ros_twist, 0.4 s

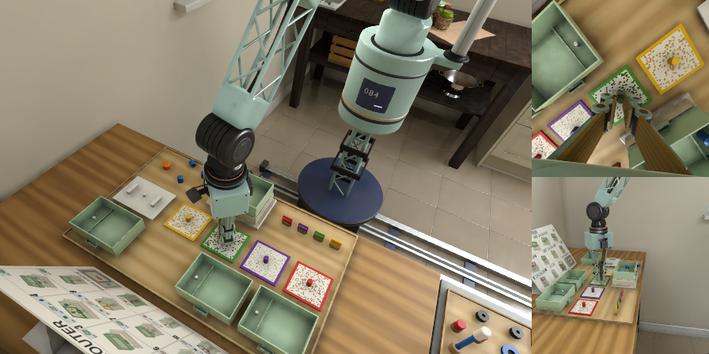R 925 -178 39, 1 0 -100, -71 -71 0, 13. Base. Camera 1316 78 784, -63 -26 -73, -47 88 9

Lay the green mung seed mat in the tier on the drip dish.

twist: {linear: {x: -0.001, y: 0.000, z: 0.162}, angular: {x: 0.00, y: 0.00, z: 0.00}}
gripper: {position: 0.008}
cmd_vel: {linear: {x: 0.000, y: 0.000}, angular: {z: 0.000}}
